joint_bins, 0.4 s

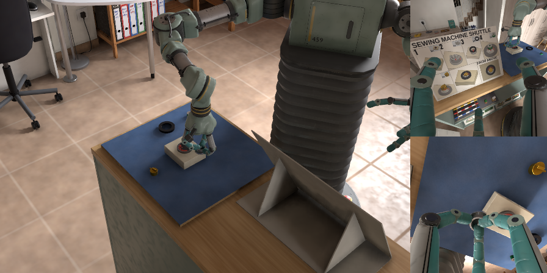R joints 79 55 -90 101 -128 99 -40, 487 -320 83, 1 0 -100, -56 -83 0, 10, tips 0 -21 132, 8 5 133, -7 5 133. L joints 13 35 16 135 -125 97 -108, 431 205 260, 55 -75 -37, -63 -66 41, 142, tips 0 82 147, 71 -41 147, -71 -41 147. Torso joints 401. Base. Camera 1571 47 1114, -72 -24 -65, -31 95 0

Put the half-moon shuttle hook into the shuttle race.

130 147 119 129 135 116 62 0 128 129 128 128 128 128 128 128 128 128 128 128 128 128 128 128 255 128 128 128 128 128 128 128 128 128 128 128 128 128
